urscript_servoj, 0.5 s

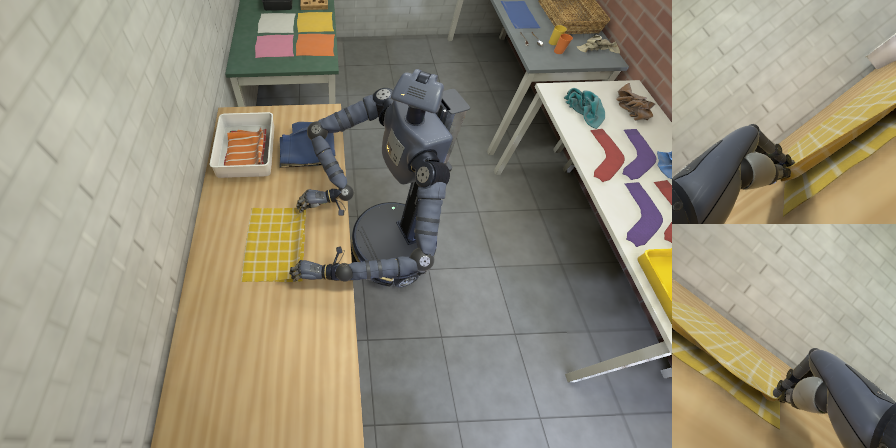R joints 76 7 -116 100 1 -107 120, 559 -1 37, 65 -16 -74, 72 -17 67, 0, tips 8 47 124, 21 47 124, 3 55 129, -13 47 122, -28 49 109. L joints 29 48 -34 82 107 -14 -55, 676 291 37, 60 -30 -74, -66 33 -67, 0, tips 11 -47 124, 24 -52 126, 4 -55 128, -13 -47 122, -28 -49 110. Torso joints 632. Base. Camera 724 947 1423, -18 -50 -85, -94 34 -1
servoj([1.3294, 0.1183, -2.0302, 1.7480, 0.0119, -1.8667, 2.0858]) # right
rq_move(255) # right
set_thumb([0.008, 0.047, 0.124]) # right
set_index([0.021, 0.047, 0.124]) # right
set_middle([0.003, 0.055, 0.129]) # right
set_ring([-0.013, 0.047, 0.122]) # right
set_little([-0.028, 0.049, 0.109]) # right
servoj([0.4979, 0.8362, -0.5865, 1.4276, 1.8701, -0.2421, -0.9548]) # left
rq_move(255) # left
set_thumb([0.011, -0.047, 0.124]) # left
set_index([0.024, -0.052, 0.126]) # left
set_middle([0.004, -0.055, 0.128]) # left
set_ring([-0.013, -0.047, 0.122]) # left
set_little([-0.028, -0.049, 0.110]) # left
set_torso([0.632])
set_base([0.000, 0.000, 0.0000])

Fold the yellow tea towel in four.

servoj([1.3284, 0.1179, -2.0305, 1.7494, 0.0114, -1.8694, 2.0856]) # right
rq_move(234) # right
set_thumb([0.017, 0.035, 0.124]) # right
set_index([0.021, 0.060, 0.126]) # right
set_middle([0.004, 0.057, 0.125]) # right
set_ring([-0.013, 0.058, 0.122]) # right
set_little([-0.028, 0.060, 0.109]) # right
servoj([0.4958, 0.8384, -0.5873, 1.4308, 1.8690, -0.2397, -0.9526]) # left
rq_move(232) # left
set_thumb([0.016, -0.035, 0.124]) # left
set_index([0.021, -0.061, 0.126]) # left
set_middle([0.004, -0.058, 0.125]) # left
set_ring([-0.013, -0.058, 0.122]) # left
set_little([-0.028, -0.059, 0.110]) # left
